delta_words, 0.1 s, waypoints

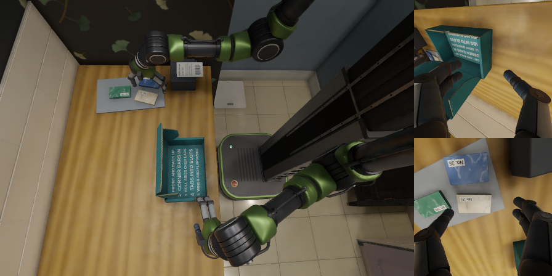R -186 728 478, 1 100 0, 99 -1 -13, 107, tips 0 -63 145, 12 61 147, -12 62 147. L 22 679 -12, -29 82 48, -10 48 -87, 75, tips 0 47 145, 12 -45 146, -12 -45 146. Base. Camera 1675, 6 94 33, 100 -7 0

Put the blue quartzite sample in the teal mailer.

R right 1 up 1 near 1 tipaway 1 open 1t500500500i500500500m500500500 L right 1 near 2 tipaway 0 open 1t500500500i500500500m500500500 B512468499
